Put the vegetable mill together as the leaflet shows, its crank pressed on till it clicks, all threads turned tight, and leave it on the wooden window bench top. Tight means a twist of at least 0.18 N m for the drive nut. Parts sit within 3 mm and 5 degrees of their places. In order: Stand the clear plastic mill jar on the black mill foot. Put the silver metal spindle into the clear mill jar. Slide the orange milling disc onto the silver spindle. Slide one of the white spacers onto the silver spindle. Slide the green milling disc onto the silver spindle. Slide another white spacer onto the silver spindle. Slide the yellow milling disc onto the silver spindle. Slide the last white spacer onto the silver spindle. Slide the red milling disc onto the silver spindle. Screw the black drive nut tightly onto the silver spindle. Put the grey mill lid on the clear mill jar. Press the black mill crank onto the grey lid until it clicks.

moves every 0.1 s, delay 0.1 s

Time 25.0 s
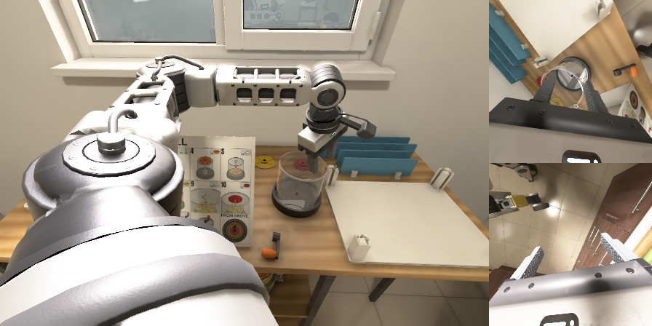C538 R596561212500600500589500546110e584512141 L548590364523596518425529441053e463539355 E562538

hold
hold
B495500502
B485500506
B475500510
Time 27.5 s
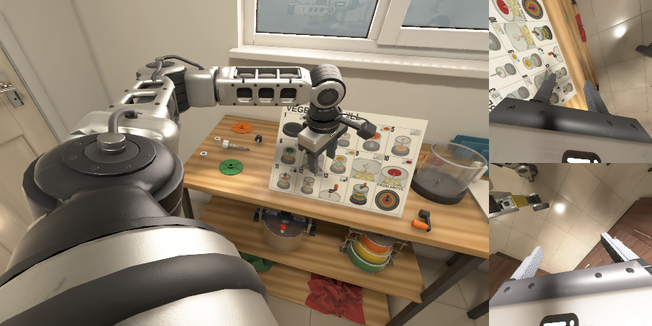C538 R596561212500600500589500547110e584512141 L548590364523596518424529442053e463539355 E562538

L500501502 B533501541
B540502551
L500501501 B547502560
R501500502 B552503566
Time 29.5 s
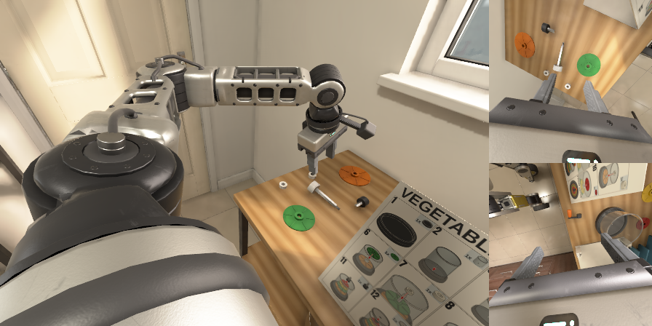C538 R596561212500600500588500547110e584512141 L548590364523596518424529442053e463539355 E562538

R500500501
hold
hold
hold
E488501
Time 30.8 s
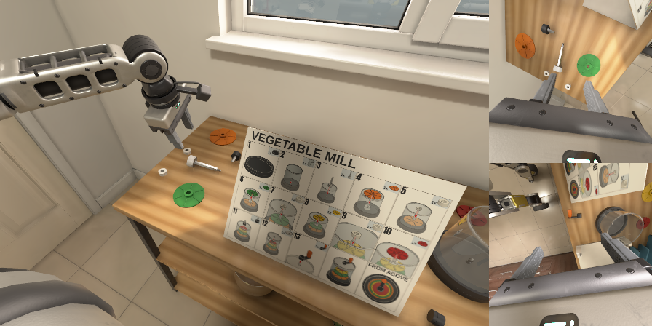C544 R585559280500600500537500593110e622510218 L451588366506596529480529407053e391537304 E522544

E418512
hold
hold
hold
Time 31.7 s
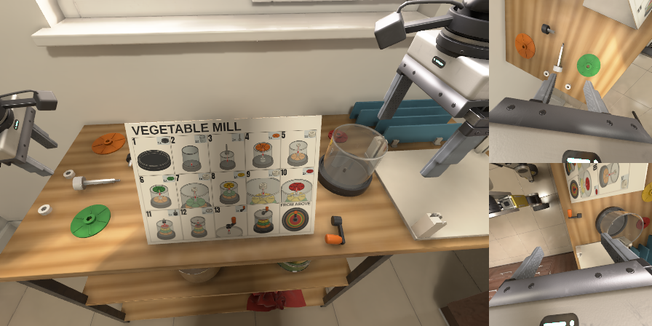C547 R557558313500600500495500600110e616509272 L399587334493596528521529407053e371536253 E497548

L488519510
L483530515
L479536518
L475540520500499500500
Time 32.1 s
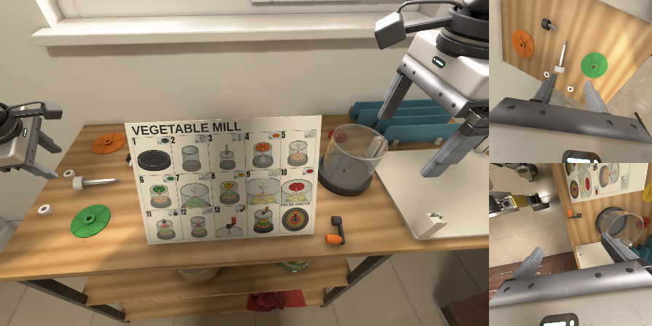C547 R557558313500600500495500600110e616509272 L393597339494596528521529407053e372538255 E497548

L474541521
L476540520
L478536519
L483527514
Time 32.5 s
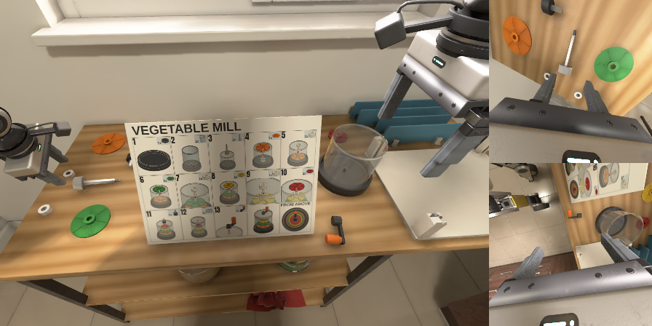C547 R557558313500600500495500600110e616509272 L382614347493596528522528407053e375544262 E497548

L489518509
L494508505
hold
hold
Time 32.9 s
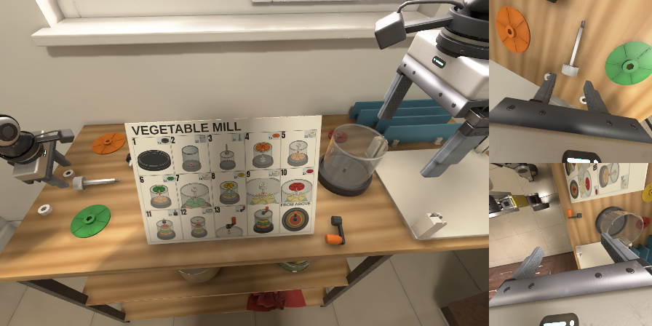C547 R557558313500600500495500600110e616509272 L378621351493596528522529407053e379549266 E497548

L500500500
L500501500
L500508502
L499515504
L499522507e509508511
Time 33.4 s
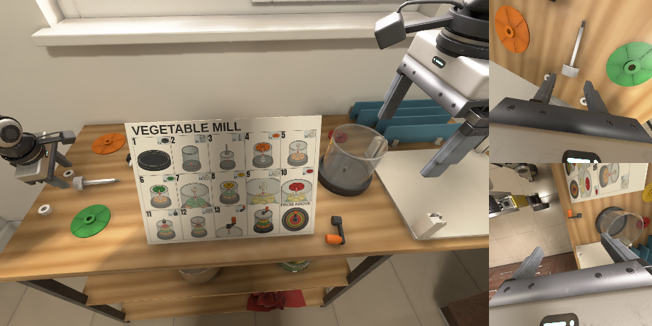C547 R557558313500600500495500600110e616509272 L378623352493596528522529407053e379549267 E497548

L498525508e511510513
L499525507e511511512
L499522506
L499517505
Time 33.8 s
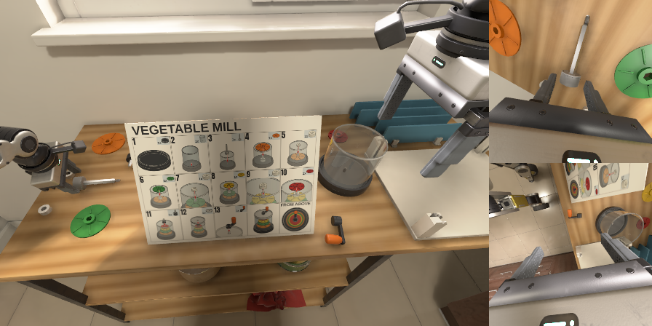C547 R557558313500600500495500600110e616509272 L377634355493596528522529407053e383553272 E497548

L499511504
L499506502
L500503501
hold
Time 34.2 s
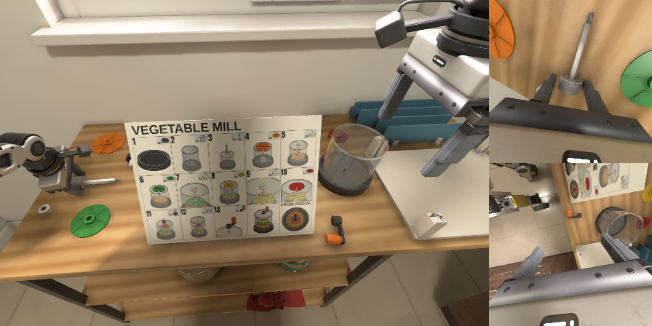C547 R557557313500600500495500600110e616509272 L377638356493596528522529407053e387556275 E497548

hold
L500500500500500500460
L500500500500500500460
L500500500500500500460
L500500500500500500490
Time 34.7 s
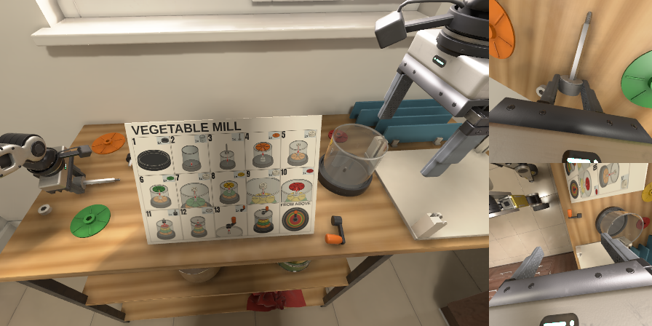C547 R557557313500600500495500600110e616509272 L377638356493596528522529407039e387557275 E497548

L500500500500500500490
L500500500500500500490
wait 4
R489498501501499503460 L504492497500501498500
R476496502502498506460 L509483493500502496500
R464494502503497508460 L516474488501503493500
R456492503504497510460 L524469482501504490500
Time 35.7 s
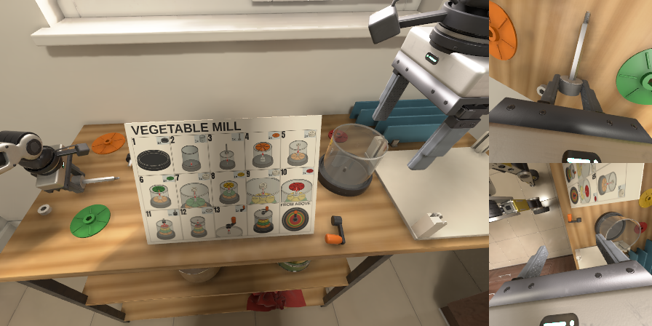C547 R552557314496600501493499600077e615508274 L379635355496596528521529407039e384555272 E497548

R451490504505496512466e486489515 L530465477501506487500
R448490505506496514500e484489515 L534462475500507485500
R446489504505496514500e482490516 L535462474500507485500
R446489504505496514500 L535462473501507485500
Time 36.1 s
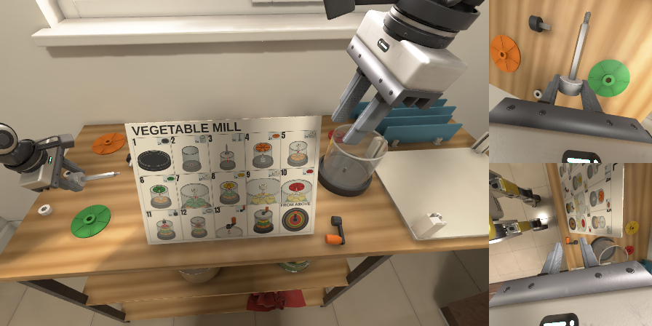C547 R531553316479597508489490599034e608504281 L391620346515594529519526405039e376548261 E497548

R445489504505496514500 L536461473501507484500
R445489504504495514500 L536461473500507484500
R446488505504495515500 L538462476500508484500
R447488504504496515500e477497516 L540463479500508484500
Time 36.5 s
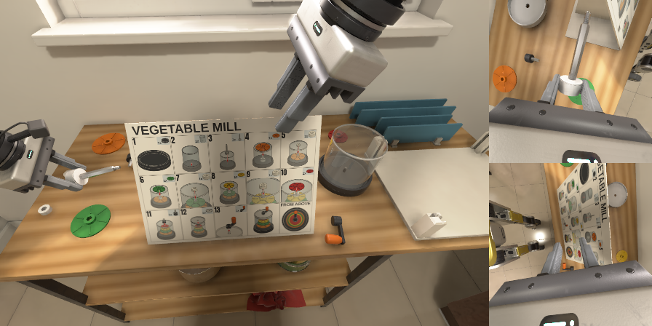C547 R507548317459591512485481597034e599502290 L406603334538588528515524404039e371541249 E497548

R451489503504497513500e477496514 L543465484499507485500
R457491503504497511500e479499513 L547467489499507485500
R468493503502497509500e484501510 L551470494499507484500
R479495503502498507500 L552472496499507485500
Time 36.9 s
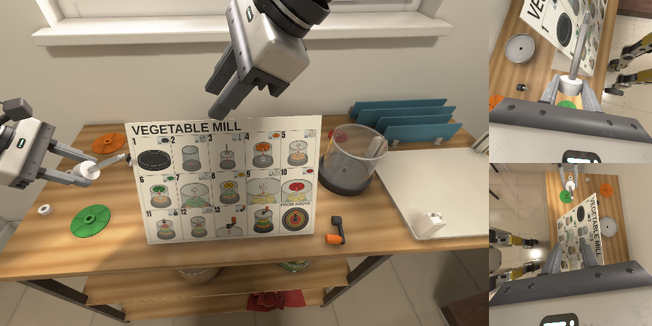C547 R488544318444582513484474595034e589500296 L422590327557579522510521403039e370539246 E497548

R489497502 L552472497499507485500e505505518
L551471497499507485500e506505520
L548474498499506486500e507507520
L543477498499505487500e507508518
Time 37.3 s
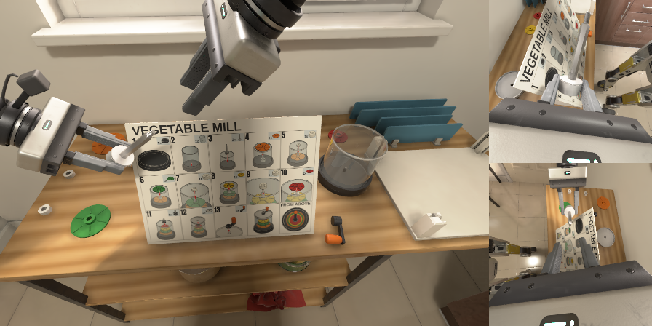C547 R480542319437577514484470594034e585501298 L447576325577562513503517402039e372541253 E497548

L532482498499504490500
L521487499499503494500
L511493499500502497500
hold
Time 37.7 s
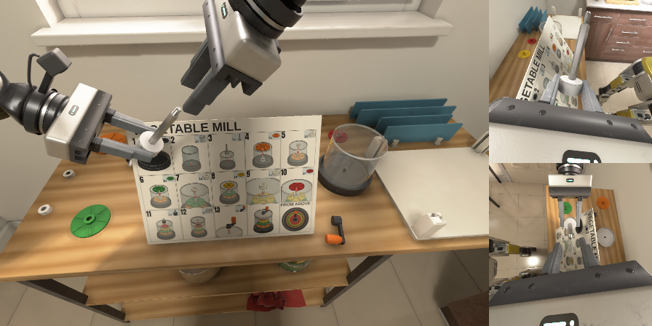C547 R480542319437577514484470594034e586501298 L462568324586551507499515401039e374544260 E497548

L500500500500500499500
hold
hold
R496504500
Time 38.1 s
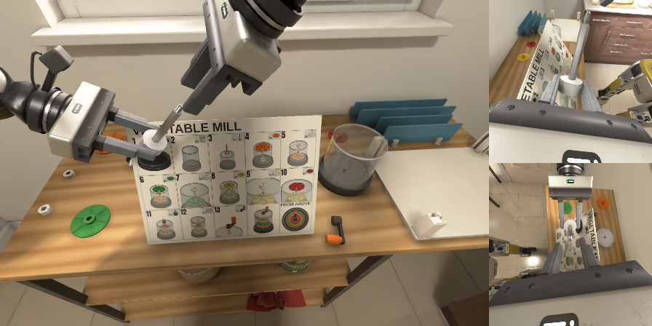C547 R480542319437577514484470594034e586501298 L463567324587549506498515401039e375544260 E497548

R492509501500499500500
R488514502501499499500
R486516502
R486517502
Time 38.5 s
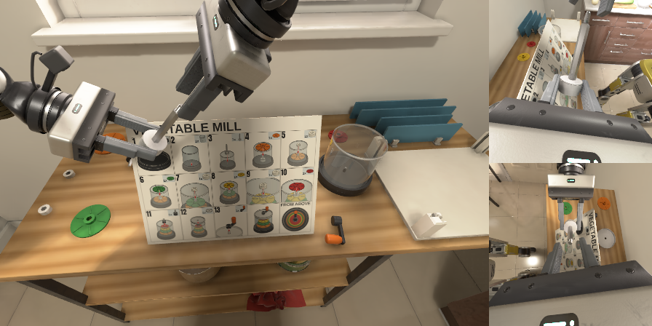C547 R477546320438577514483469594034e582501300 L463567324587549506498515401039e375544260 E497548

R487516503
R490513502
R493509501
R496504501
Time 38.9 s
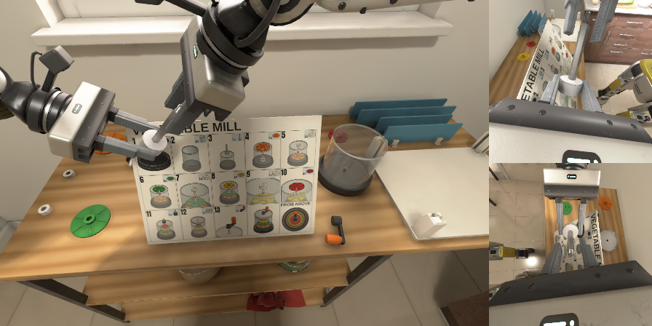C547 R472553321438577514483469594034e577503303 L463567324587549506498515401039e375544260 E497548

hold
R500501500
R500501500500500500466
hold
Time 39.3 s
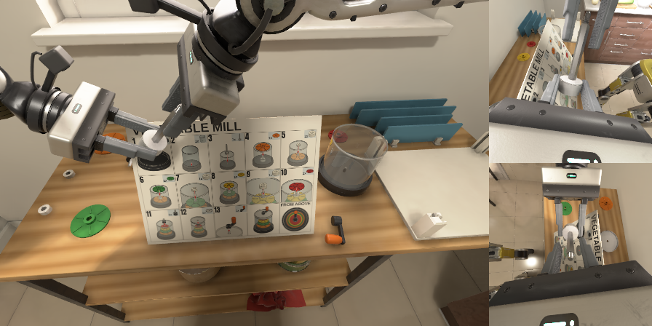C547 R470554321438577514483469594034e576503303 L463567324587549506498515401039e375544260 E497548

hold
hold
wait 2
L500500500500500500510
hold
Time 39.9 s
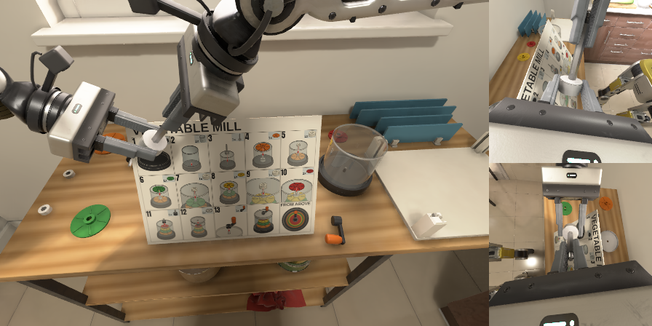C547 R470554321438577514483469594011e576503304 L463567324587549506498515401039e375544260 E497548

hold
hold
L496498500
L488493499
L480489497500502502500
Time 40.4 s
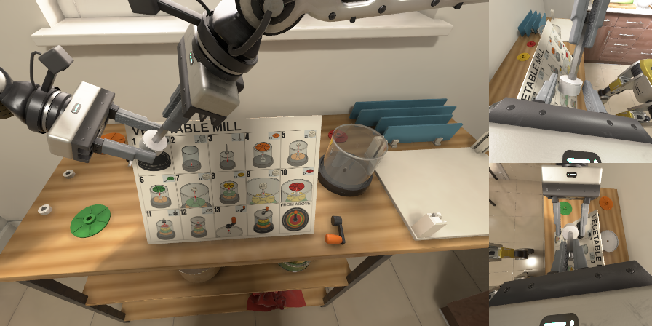C547 R470554321438577514483469594011e576503303 L462567324587549506498515401049e375544260 E497548

L475488494501505506500
R504500501 L475489491502509511500
R511500502500500499500 L478492489502513516500
R522501505499500496500 L481494486503517521500
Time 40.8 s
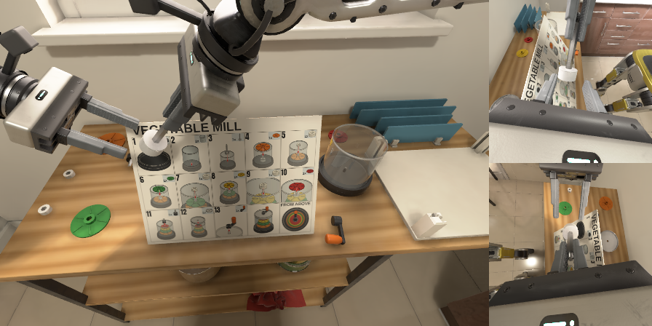C547 R471554321438577514483469594011e576503303 L452562321582557501490516402049e373541258 E497548

R533502508499500494500 L482497485504520524500
R544504511498500493500 L483498485505521525500
R551504513498499492500e532505486 L483498485507521525500
R554504513498499492500e531504484 L483497486510521525500
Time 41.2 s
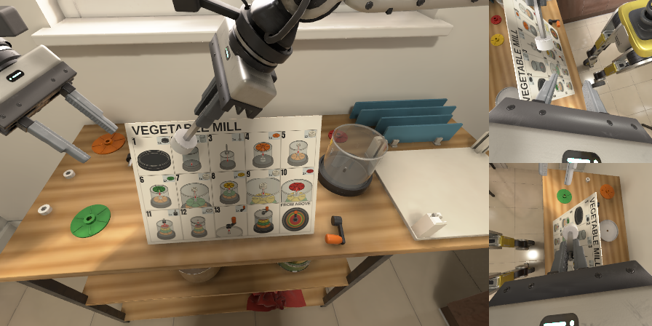C547 R482555324443581513481471594011e586506300 L445561316561578487462514409049e376537265 E497548

R554504513498500491500 L482496487512521524500
R554504514498500491500 L483495489513521522500
R554504514499500491500 L485495490512519520500
R554504513499500491500 L488496492510516516500e499486497
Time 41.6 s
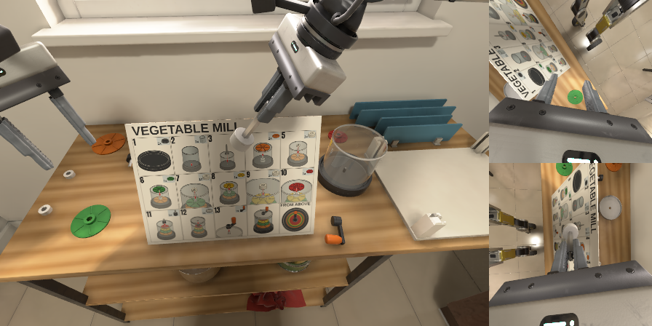C547 R508557330455589510477478595011e598508293 L436559309520597490428507430049e377532268 E497548

R555504514498500491500 L491497495508512511500e498486495
R555504514498500491500 L494498497505507507500e499492497
R554504514498500491500
R553505516499500491500e510501489
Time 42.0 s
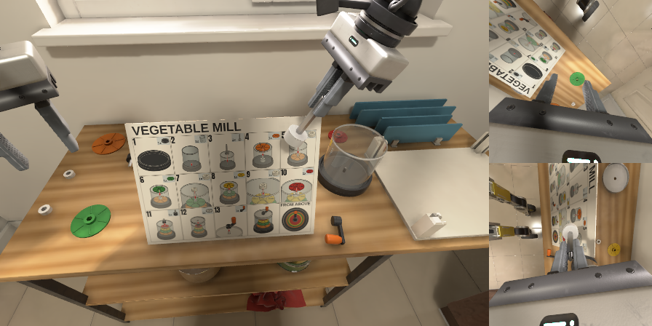C547 R532559336467594507474484595011e607511286 L432557307500600500416500445049e377527267 E497548

R551508518499500491500
R546512521498500491500
R540518526498500491500
R535523531499500491500
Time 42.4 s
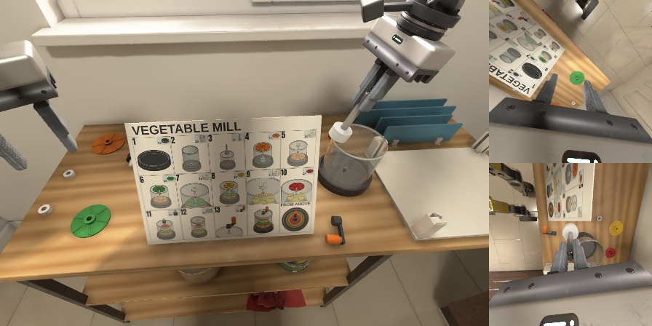C547 R555562343479598504472490596011e610513284 L432557307500600500416500446049e377527267 E497548

R532527534499500491500
R529528534499500491500
R525526533499500492500
R521521527499500493500
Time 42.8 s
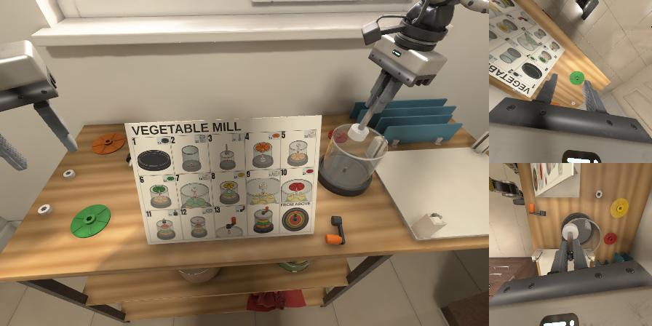C547 R569573357492600501471496596011e604516291 L432557307500600500416500446049e377527267 E497548

R515516520500500495500
R508509512501500497500
R503504505
hold
